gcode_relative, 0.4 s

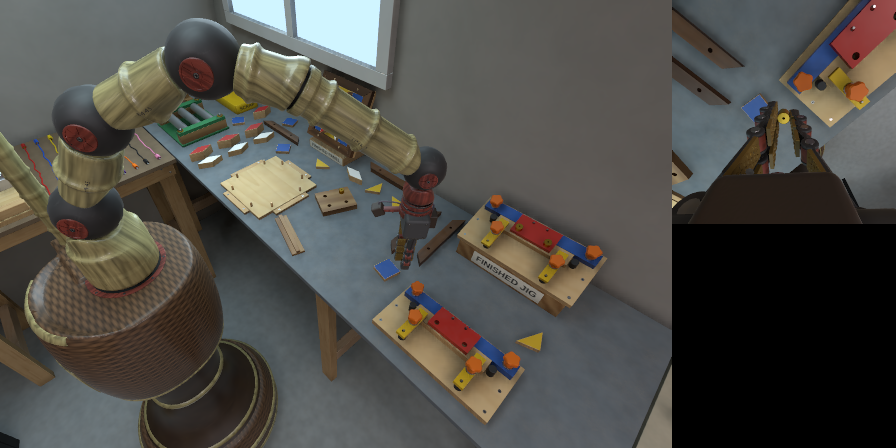R 509 -488 134, 1 1 -100, -76 -65 -1, 15. Base. Camera -9 -743 820, 51 48 -71, 68 -74 -1

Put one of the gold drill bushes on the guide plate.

G91 G1 X-28.5 Y-86.3 Z0.1 A0.0 B0.0 C0.0 S9.4
